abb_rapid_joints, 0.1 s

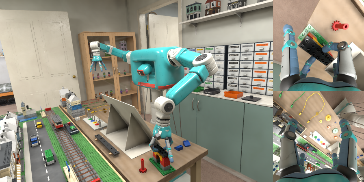R joints 75 101 -55 123 113 -96 -48, 333 -396 1153, 0 1 -100, 0 100 1, 126, tips 0 -73 123, 72 0 123, 0 72 123, -72 0 123. L joints 48 77 -75 81 -90 52 3, 453 523 831, 13 -3 -99, 97 -18 13, 27, tips 0 21 111, 83 0 119, 0 -20 110, -76 0 121. Torso joints 503. Base. Camera 907 1039 1269, -55 -81 -22, -82 57 -8
T_ROB_R: MoveAbsJ [75.1,100.8,-55.1,122.5,112.8,-95.5,-47.5], vmax, fine, tool0;
T_ROB_R: g_MoveTo 126.1;
T_ROB_R: Set_thumb [0.0,-72.6,123.2];
T_ROB_R: Set_index [72.4,0.0,123.3];
T_ROB_R: Set_middle [0.0,72.4,123.3];
T_ROB_R: Set_ring [-72.4,0.0,123.3];
T_ROB_L: MoveAbsJ [47.8,76.9,-74.9,80.7,-89.5,51.7,3.1], vmax, fine, tool0;
T_ROB_L: g_MoveTo 26.8;
T_ROB_L: Set_thumb [0.0,20.5,110.8];
T_ROB_L: Set_index [82.7,0.0,119.0];
T_ROB_L: Set_middle [0.0,-19.7,110.1];
T_ROB_L: Set_ring [-75.5,0.0,121.4];
Set_torso [502.6];
Set_base [0.0,0.0,0.0];

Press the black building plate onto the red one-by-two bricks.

T_ROB_R: Set_thumb [0.0,-72.5,123.2];
T_ROB_R: Set_index [72.3,0.0,123.3];
T_ROB_R: Set_ring [-72.3,0.0,123.3];
T_ROB_L: MoveAbsJ [47.6,76.3,-75.0,79.9,-89.7,51.4,2.9], vmax, fine, tool0;
T_ROB_L: g_MoveTo 12.4;
T_ROB_L: Set_thumb [0.0,14.0,106.4];
T_ROB_L: Set_index [84.3,0.0,118.1];
T_ROB_L: Set_middle [0.0,-10.6,105.3];
T_ROB_L: Set_ring [-75.2,0.0,121.6];
